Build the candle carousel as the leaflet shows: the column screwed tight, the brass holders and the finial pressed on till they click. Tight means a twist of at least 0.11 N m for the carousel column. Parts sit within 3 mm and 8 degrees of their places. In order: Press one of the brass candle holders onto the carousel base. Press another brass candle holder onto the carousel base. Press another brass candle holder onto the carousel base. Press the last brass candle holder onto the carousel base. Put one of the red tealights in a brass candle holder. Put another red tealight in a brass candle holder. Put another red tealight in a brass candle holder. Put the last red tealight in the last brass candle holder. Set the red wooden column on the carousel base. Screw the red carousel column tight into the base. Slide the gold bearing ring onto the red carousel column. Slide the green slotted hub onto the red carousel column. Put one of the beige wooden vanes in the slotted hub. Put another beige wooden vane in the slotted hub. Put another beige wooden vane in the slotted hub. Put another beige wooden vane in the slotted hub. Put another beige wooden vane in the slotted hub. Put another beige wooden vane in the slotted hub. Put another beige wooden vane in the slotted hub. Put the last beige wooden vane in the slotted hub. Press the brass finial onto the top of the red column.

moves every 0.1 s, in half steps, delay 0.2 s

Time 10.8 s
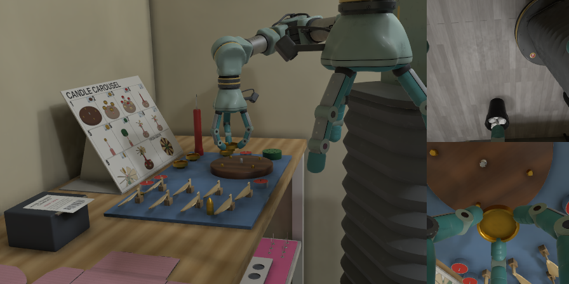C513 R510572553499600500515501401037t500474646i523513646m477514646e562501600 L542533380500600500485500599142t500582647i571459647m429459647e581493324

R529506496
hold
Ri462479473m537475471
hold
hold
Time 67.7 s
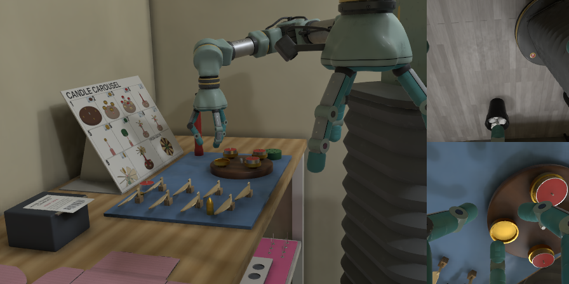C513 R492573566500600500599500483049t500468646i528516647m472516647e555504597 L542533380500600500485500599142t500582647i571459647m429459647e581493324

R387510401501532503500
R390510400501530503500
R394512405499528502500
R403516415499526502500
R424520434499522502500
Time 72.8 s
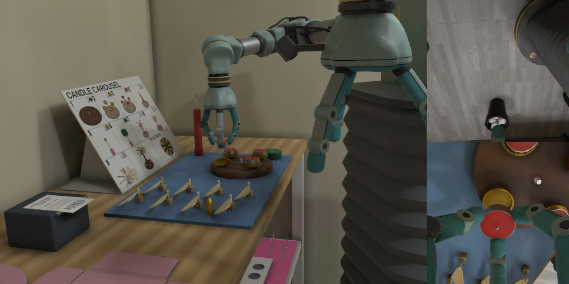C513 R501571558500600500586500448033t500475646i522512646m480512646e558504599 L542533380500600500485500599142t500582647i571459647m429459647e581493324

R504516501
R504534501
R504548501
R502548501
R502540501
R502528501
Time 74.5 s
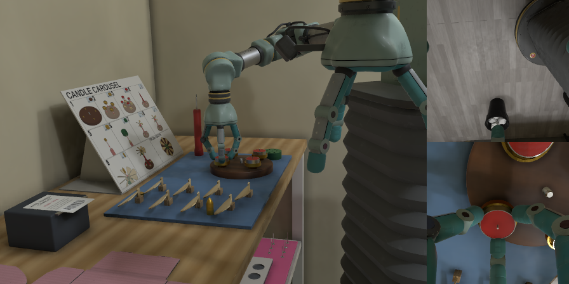C513 R501582558500600500586500449035t500474646i523513647m479512647e558507598 L542533380500600500485500599142t500582647i571459647m429459647e581493324

Rt500497500i504502500
hold
R502486501i501501500m498501500
R502470501t500499500
R500442506500496500500
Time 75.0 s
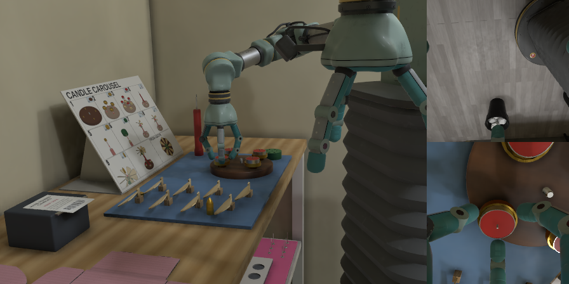C513 R501582558500600500586500449046t500469646i527515647m473515646e558507598 L542533380500600500485500599142t500582647i571459647m429459647e581493324

R496414516500486500500
R490394539500468500500
R480388567500448500500
R472394592500428500500
R465404611500414500500
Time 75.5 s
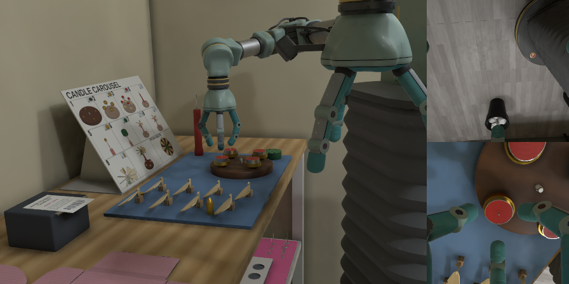C513 R500570561500600500589500454048t500468646i528516647m472516646e559503599 L542533380500600500485500599142t500582647i571459647m429459647e581493324

R463412617500406500500
R463418618500404500500
R463420617500404500500
R463422617502404501500e468458482
R464426615502406501500e461446477
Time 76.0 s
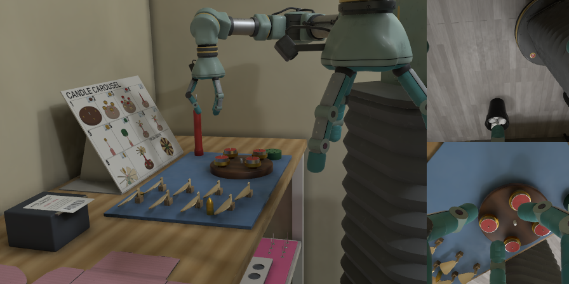C513 R493551583500600499599500510048t500468646i528516647m472516646e561497600 L542533380500600500485500599142t500582647i571459647m429459647e581493324

R464434615502408501500
R469454602502416501500
R478486577502436501500
R487510546502460501500
R494516521502480501500
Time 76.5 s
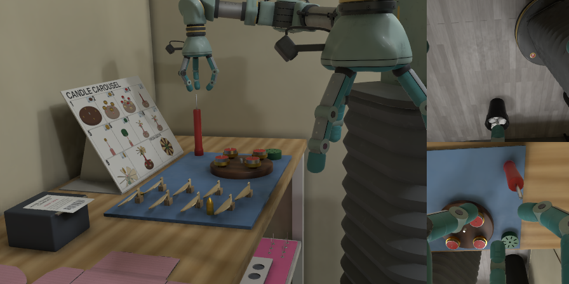C513 R485537606500600499573500569048t500468646i528516647m472516646e554488596 L542533380500600500485500599142t500582647i571459647m429459647e581493324

hold
hold
hold
hold
hold
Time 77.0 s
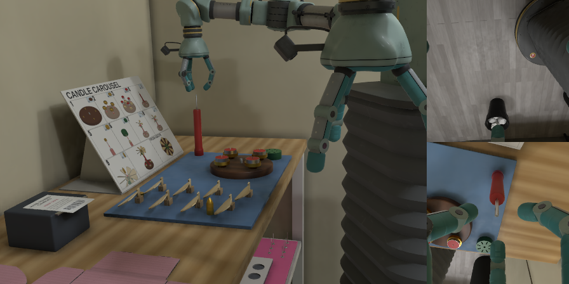C513 R482539613500600500559500581048t500468646i528516647m472516646e550488594 L542533380500600500485500599142t500582647i571459647m429459647e581493324

hold
R503496497
R504496495
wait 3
R503512499
R503532497
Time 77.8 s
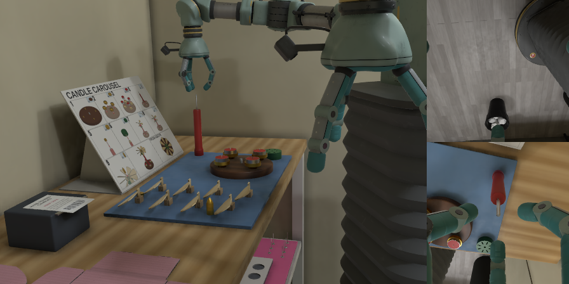C513 R482539612500600500559500581048t500468646i528516647m472516646e550488594 L542533380500600500485500599142t500582647i571459647m429459647e581493324

R505562498
R503582497
R503590497
R503584497
R503564497
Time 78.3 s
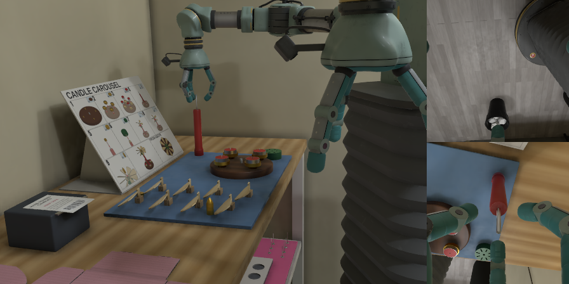C513 R483549612501600500559500581048t500468646i528516647m472516646e551491595 L542533380500600500485500599142t500582647i571459647m429459647e581493324

R504544500
R503522499
hold
hold
hold
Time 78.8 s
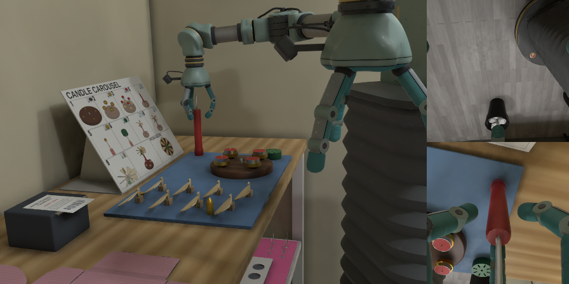C513 R483561612500600500559500581048t500468646i528516647m472516646e551497595 L542533380500600500485500599142t500582647i571459647m429459647e581493324

Rt500503500i496498500m503498500
Rm504498500
Rt500504500i496498500m504498500
Rt500504501i496498500m504498500
Ri496498500m504498500
Rt500504500i496498500m504498500
Rt500505500i496497500m504498500
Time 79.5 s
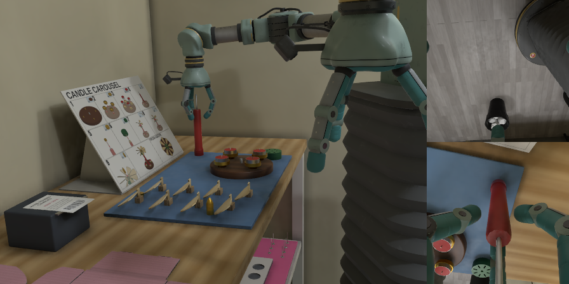C513 R483561612500600500559500581039t500472646i524514647m476514646e551497595 L542533380500600500485500599142t500582647i571459647m429459647e581493324

Rt500505500i496497500m504498500
Rt500505500i496497500m504498500
Rt500505500i496498500m504497500
Rt500505500i495498500m504497500
Rt500505500i498499500m504497500
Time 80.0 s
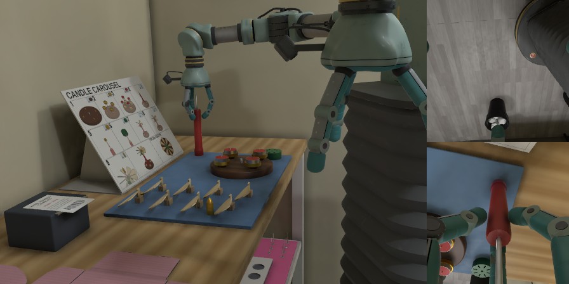C513 R483561612500600500559500581026t500479647i518510647m482511647e551497595 L542533380500600500485500599142t500582647i571459647m429459647e581493324

Rt500506497i491495496m508495496
Rt500518489i476486484m524486484
Rt500529481i465479470m535480470
Rt500531479i463478466m537479467
R503492497t500530480i463479467
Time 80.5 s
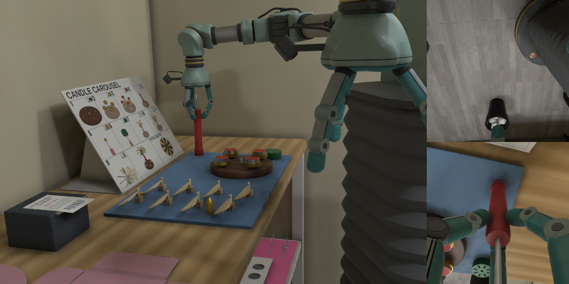C513 R483561612500600500559500581020t500482646i515509647m484509647e551497595 L542533380500600500485500599142t500582647i571459647m429459647e581493324

R503476497i464480468
R504456495502498501500t500529481
R509430482500482500500
R514414462500462500500
R524426434500430500500
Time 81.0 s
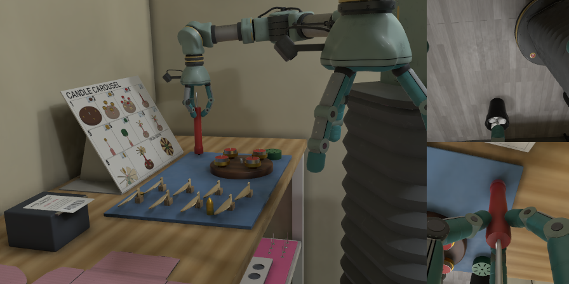C513 R483559612500600500559500581018t500484645i515508646m485509646e551496595 L542533380500600500485500599142t500582647i571459647m429459647e581493324

R533450410500404500500
R544474397500384500500
R551482395500378500500
R560486401498376499500
R567486405498376499500
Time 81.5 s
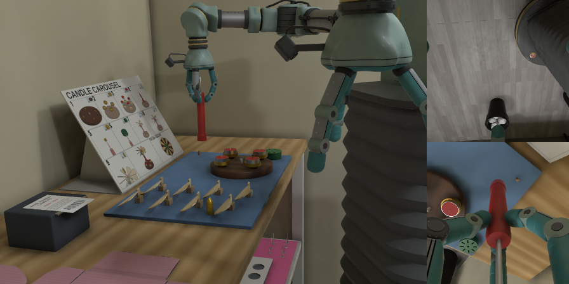C513 R487547599500600501514499599018t500484645i515508646m485509646e558492599 L542533380500600500485500599142t500582647i571459647m429459647e581493324

R573486412499376497500
R579486418499378497500
R581488425498384499500
R580492434498394499500
R566502450498416499500
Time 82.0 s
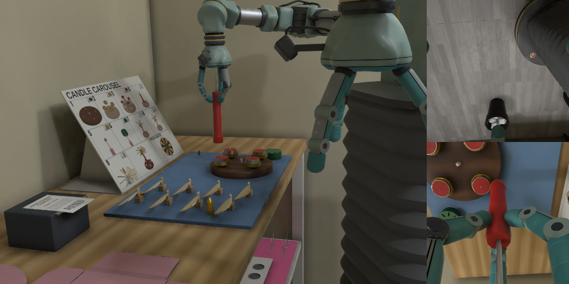C513 R500544580500600501432499573018t500484645i515508646m485509646e567493603 L542533380500600500485500599142t500582647i571459647m429459647e581493324

R549512465501440498500
R528514481501466498500
hold
R505500498498494499500
hold
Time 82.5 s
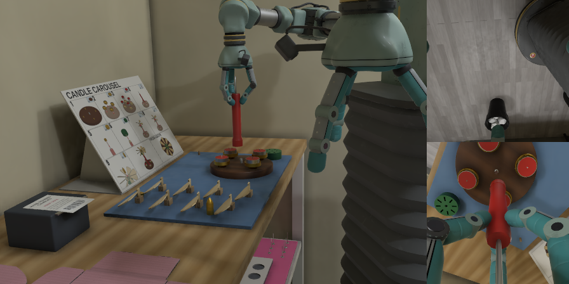C513 R513545570500600501403500524018t500484645i515508646m486509646e574495605 L542533380500600500485500599142t500582647i571459647m429459647e581493324

hold
R503496499
R505502493i463481468
R507514481
R509526476
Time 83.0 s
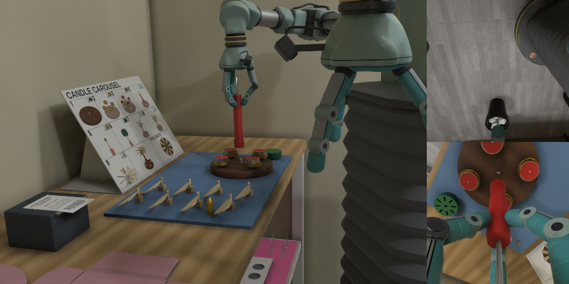C513 R513546570500600500402500521018t500484645i515508646m486509646e574495605 L542533380500600500485500599142t500582647i571459647m429459647e581493324

R509536476
R507536481
R506530489
R504522495
R503518499
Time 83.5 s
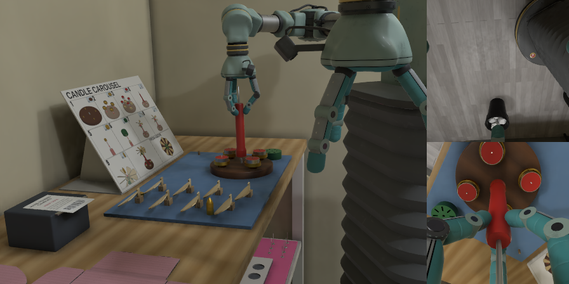C513 R514552566500600500402500521018t500484645i515509646m485509646e574496605 L542533380500600500485500599142t500582647i571459647m429459647e581493324

R503514499
hold
hold
hold
hold
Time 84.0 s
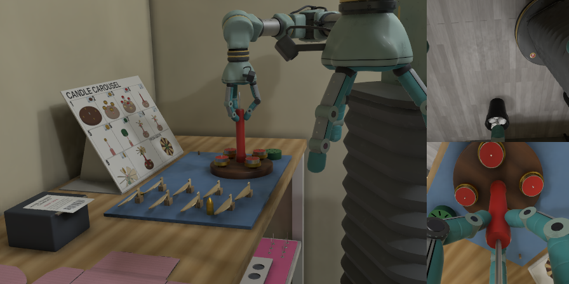C513 R515556566500600500402500521018t500484645i515508646m485509646e574496605 L542533380500600500485500599142t500582647i571459647m429459647e581493324

R502500501500536500500
R502500501500572500500
R502500501500608500500
R502500501500626500500
R502500501500634500500
R502500501500638500500
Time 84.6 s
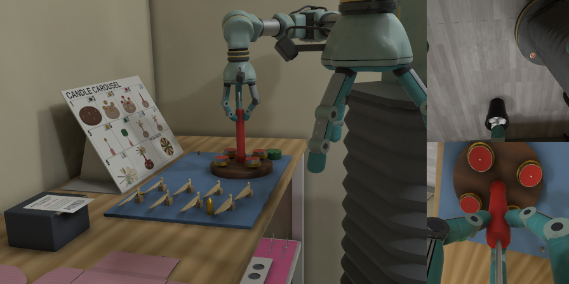C513 R515556566500600500418500557018t500484645i515508646m485509646e574497605 L542533380500600500485500599142t500582647i571459647m429459647e581493324

R502500501500640500500
R502500501500640500500
R502500501500640500500
R502500501500640500500
R504500500500640500500
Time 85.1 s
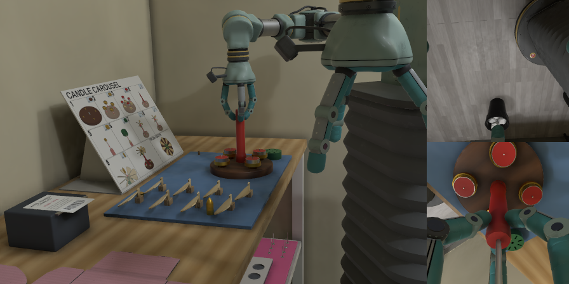C513 R515556566500600500501500600018t500484645i515508646m486509646e574497605 L542533380500600500485500599142t500582647i571459647m429459647e581493324

R504500500500640500500
R504500500500638500500
R504500500500638500500
R504500500500640500500
R504500500500640500500
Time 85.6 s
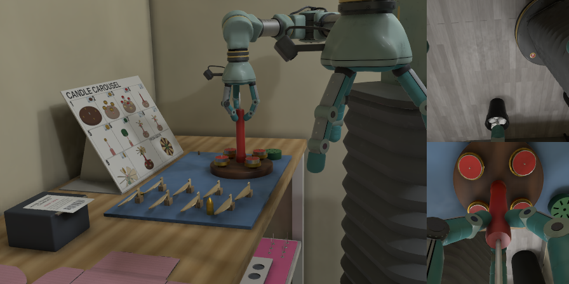C513 R514556566500600500584500554018t500484645i515508646m486509646e574497605 L542533380500600500485500599142t500582647i571459647m429459647e581493324

R504500500500640500500
R504500500500638500500
R504500500500640500500
R504500500500640500500e494496500
R503500499501640498500
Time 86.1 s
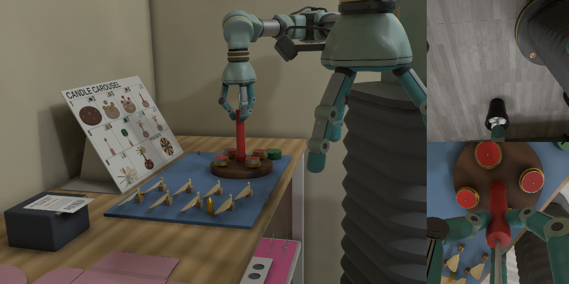C513 R514556566499600500592500460018t500484645i515508646m486509646e574497605 L542533380500600500485500599142t500582647i571459647m429459647e581493324

R503500499501638498500
R503500499500638500500
R503500497500638500500t500528482i462482468m535478468
R503500497500638500500
R503500499500638500500
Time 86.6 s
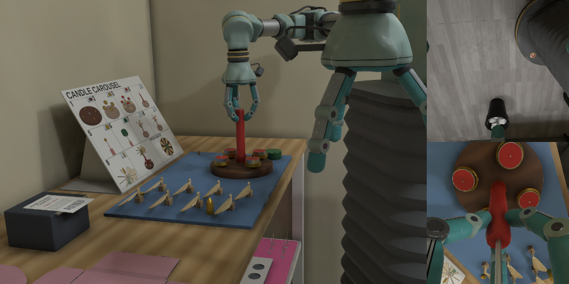C513 R515556566500600500517500401018t500484645i515508646m486509646e574497605 L542533380500600500485500599142t500582647i571459647m429459647e581493324

R503500499500638500500
R503500499500638500500
R503500499500630500500
R503498499500616500500
R503498499500578500500
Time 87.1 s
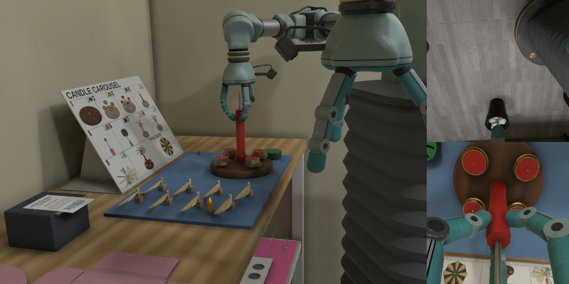C513 R515556566500600500428500431018t500484645i515509646m485509646e574497605 L542533380500600500485500599142t500582647i571459647m429459647e581493324

R503498499500542500500
hold
hold
hold
Rt500522488i470485478m529482478
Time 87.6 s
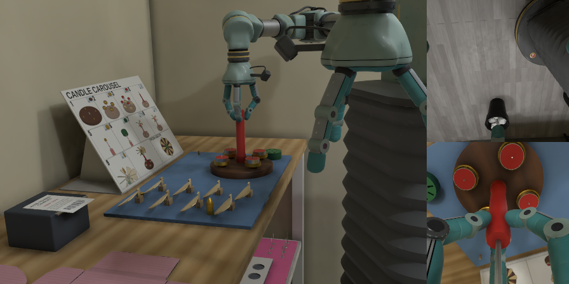C513 R515556566500600500405500469018t500484645i515509646m485509646e574497605 L542533380500600500485500599142t500582647i571459647m429459647e581493324

Rt500508496i488494494m511493494
Rt500499500i501500500m499500500
Rt500498500i502501500m499501500
Rt500497500i502502500m498501500
Rt500496500i503502500m497502500
Rt500494500i505503500m495502500
Rm496502500
R503498499
Rt500499501
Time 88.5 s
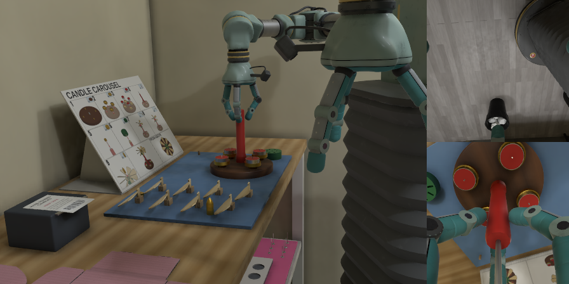C513 R515556566500600500405500469030t500477646i520512646m480512646e574497605 L542533380500600500485500599142t500582647i571459647m429459647e581493324

R503498499500494500500
R502498501500466500500
R502496501500432500500
R501494498500396500500
R503494499500376500500
R503494499500366500500
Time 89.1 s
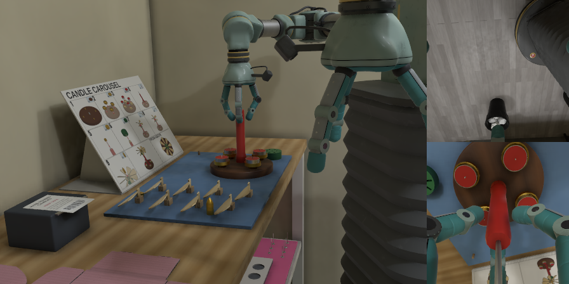C513 R515556566500600500411500455035t500475647i522513646m478513646e574497605 L542533380500600500485500599142t500582647i571459647m429459647e581493324

R503496499500364500500
R503496499500362500500
R503496499500362500500
R503496499500362500500
R503496499500362500500
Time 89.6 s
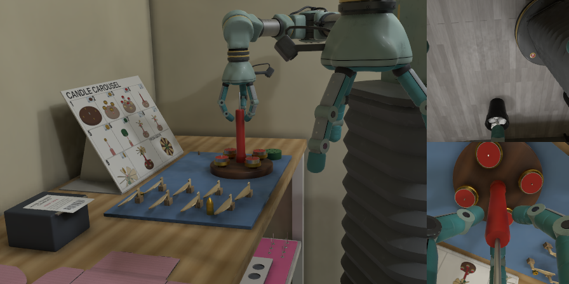C513 R515556566500600500482500402035t500475647i522513646m478513646e574497605 L542533380500600500485500599142t500582647i571459647m429459647e581493324

R503498499500362500500
R503498499500362500500
R502498501500362500500
R502498501500362500500
R502498501500362500500
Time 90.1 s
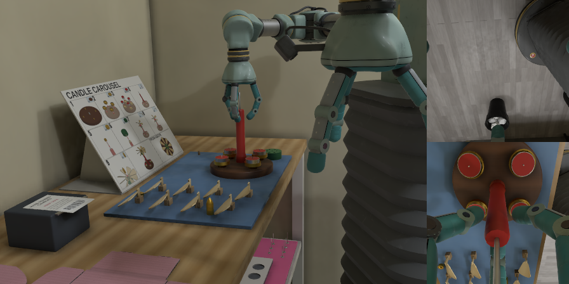C513 R515555566500600500572500431035t500475647i522513646m478513646e574497605 L542533380500600500485500599142t500582647i571459647m429459647e581493324

R503496499500362500500
R503496499500362500500
R503496499500362500500
R503498499500362500500
R503498499500362500500
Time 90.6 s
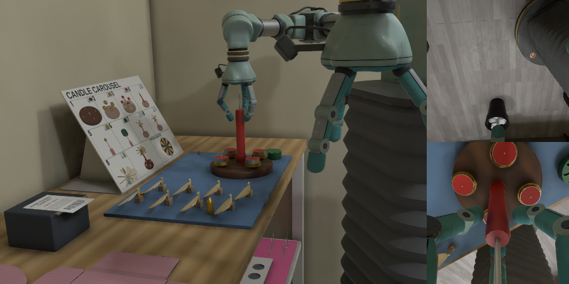C513 R515555566500600500598500522035t500475647i522513646m478513646e574497605 L542533380500600500485500599142t500582647i571459647m429459647e581493324

R503498499500362500500
R503498499500362500500
R503496499500364500500
R503496499500364500500
R502496501500372500500
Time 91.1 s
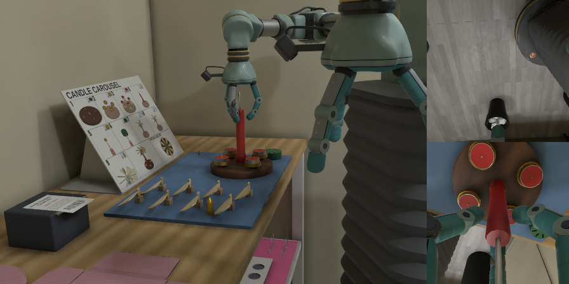C513 R515555566500600500535500594035t500475647i522513646m478513646e574497605 L542533380500600500485500599142t500582647i571459647m429459647e581493324

R502498501500386500500
R502498501500422500500
R503498499
hold
hold
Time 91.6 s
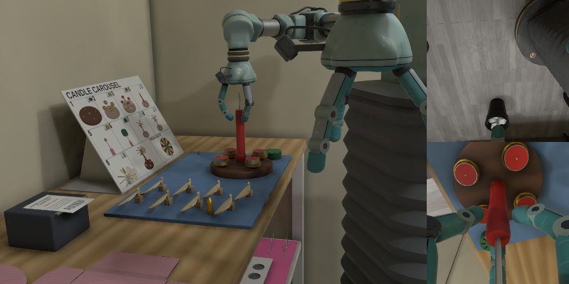C513 R515555566500600500452500588035t500475647i522513646m478513646e574497605 L542533380500600500485500599142t500582647i571459647m429459647e581493324

hold
Rt500505500i497498501m504498501
hold
Rt500506500i496498500m504498500
Rt500505500i495497500m505497500
Rt500504499i495497498m505497498
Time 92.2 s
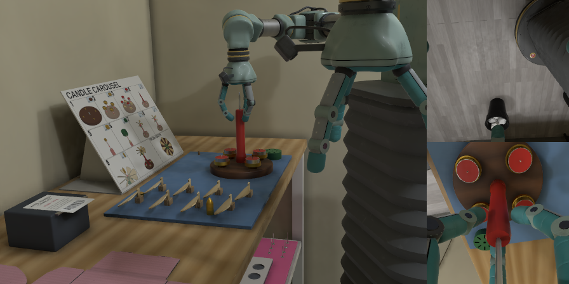C513 R515555566500600500447500585030t500478647i520512647m480512647e574497605 L542533380500600500485500599142t500582647i571459647m429459647e581493324

Rt500513494i483490491m517490491
Rt500521488i474485483m526485482
Ri476486484m525486483
R503496499500518500500t500519489m524486484
R503496499500550500500t500519489i476486484m525486483
